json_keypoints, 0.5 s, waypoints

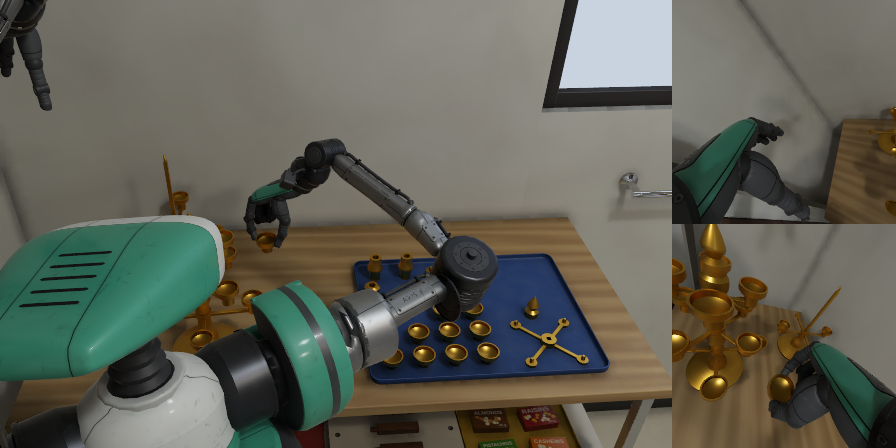R 447 -352 200, -11 17 -98, 86 51 -1, 23, tips 15 21 124, 16 72 125, 7 45 63, -10 42 56, -22 41 51. L 478 -4 586, 11 3 -99, -95 -28 -12, 96, tips 15 12 123, 21 -106 124, 4 -106 125, -13 -107 122, -28 -104 102. Base. Camera -484 89 967, 68 -44 -58, -54 -84 1
{"right": {"points": [460.4, -372.6, 317.6, 428.8, -362.8, 200.3, 465.6, -340.9, 200.0], "thumb": [15.1, 20.7, 124.2], "index": [16.0, 72.0, 125.0], "middle": [6.6, 45.1, 62.5], "ring": [-10.0, 42.1, 56.1], "little": [-21.8, 41.5, 50.7]}, "left": {"points": [464.7, -8.1, 705.6, 422.9, -20.4, 579.6, 533.3, 12.4, 593.2], "thumb": [15.1, 12.0, 123.1], "index": [21.1, -105.7, 124.2], "middle": [4.0, -106.2, 125.3], "ring": [-12.5, -106.9, 121.6], "little": [-28.1, -104.4, 102.2]}, "base": [0.0, 0.0, 0.000]}

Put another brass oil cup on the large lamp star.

{"right": {"points": [582.0, -257.7, 402.7, 563.5, -236.4, 285.3, 590.5, -231.1, 285.2], "thumb": [17.1, 40.2, 119.9], "index": [17.1, 53.7, 120.5], "middle": [6.7, 45.1, 62.4], "ring": [-10.5, 41.5, 56.7], "little": [-21.5, 41.5, 50.6]}, "left": {"points": [464.7, -8.0, 705.6, 422.9, -20.3, 579.7, 533.3, 12.5, 593.2]}, "base": [0.0, 0.2, 0.000]}
